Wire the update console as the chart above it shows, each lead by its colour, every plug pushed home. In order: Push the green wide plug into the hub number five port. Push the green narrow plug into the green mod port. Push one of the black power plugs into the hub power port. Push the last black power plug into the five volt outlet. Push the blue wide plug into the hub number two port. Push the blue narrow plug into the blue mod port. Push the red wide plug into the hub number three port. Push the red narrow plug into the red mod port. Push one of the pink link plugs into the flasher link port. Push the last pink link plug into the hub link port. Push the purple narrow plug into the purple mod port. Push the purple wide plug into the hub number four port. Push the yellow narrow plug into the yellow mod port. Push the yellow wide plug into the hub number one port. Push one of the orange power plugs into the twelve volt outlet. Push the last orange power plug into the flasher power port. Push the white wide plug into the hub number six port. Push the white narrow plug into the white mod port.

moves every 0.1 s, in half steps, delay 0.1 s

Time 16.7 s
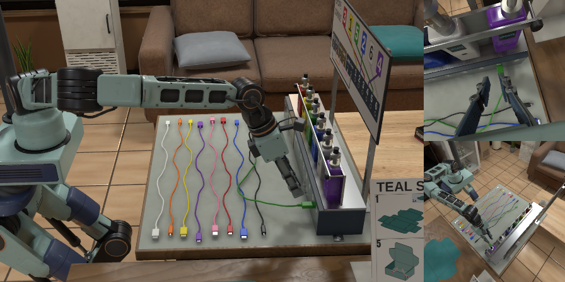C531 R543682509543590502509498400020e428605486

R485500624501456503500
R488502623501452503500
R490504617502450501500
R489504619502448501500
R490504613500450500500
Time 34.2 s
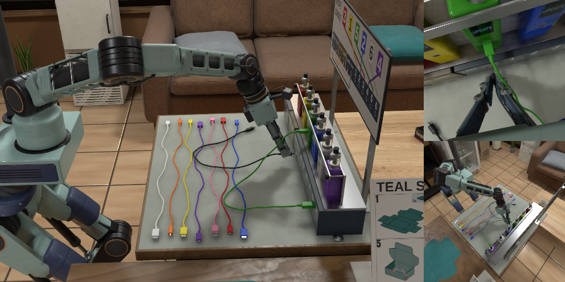C531 R545692558543590499501499400010e448602510

R507500499
R509500499
R509500499
R509500499
R513500501
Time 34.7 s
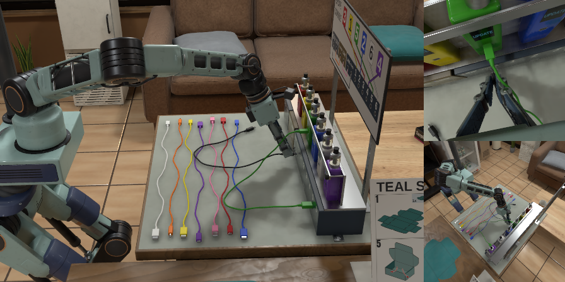C531 R547692558543590499501499400010e449603510

R520500500
R526500500
R529500499
R529500499
hold
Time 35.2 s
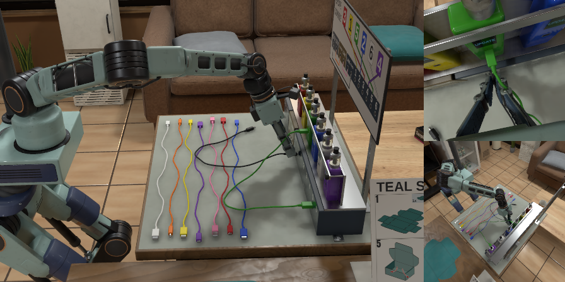C531 R549692558541591499500499400010e451605512

hold
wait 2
R511500500
R501500498502500494510
R500500500502500496508
hold
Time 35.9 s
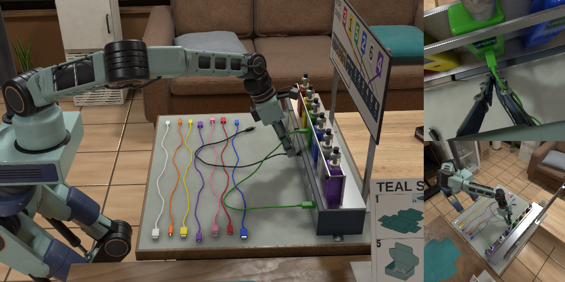C531 R549692558543590500500499400012e450604511

R500500500
R499498497
R494484500
R487466501
R479442504500496500500
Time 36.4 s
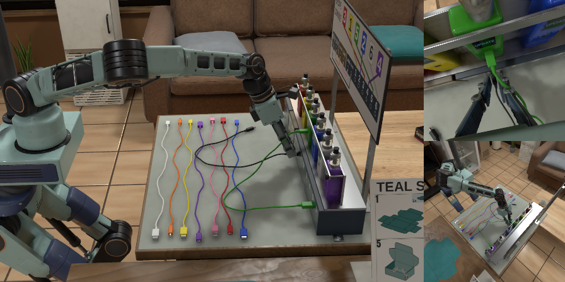C531 R549689558543590499500499400018e448602511

R469426511500492500500
R460420533500488500500
R456430558500482500500
R455452581499476502500
R457472597499474502500
